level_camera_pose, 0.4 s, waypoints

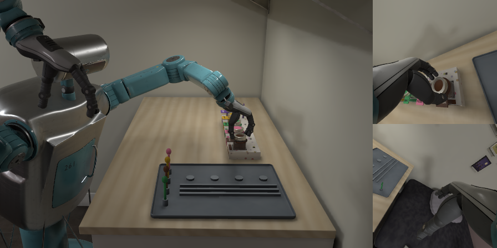R -232 206 642, 0 100 0, 94 0 -34, 96, tips 15 -12 123, 21 106 124, 4 106 125. L 194 481 1160, 0 100 -1, -88 0 -48, 51, tips 15 -14 124, 24 -80 125, 6 -80 125. Base. Camera 566, 0 36 93, 100 0 0
R442552411500600500594500466096t500500500i500500500m500500500 L549620540500600499412500452051t500500500i500500500m500500500 B500500500

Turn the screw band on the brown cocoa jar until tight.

L548620540500600500454500411038t500494500i500506500m500505500
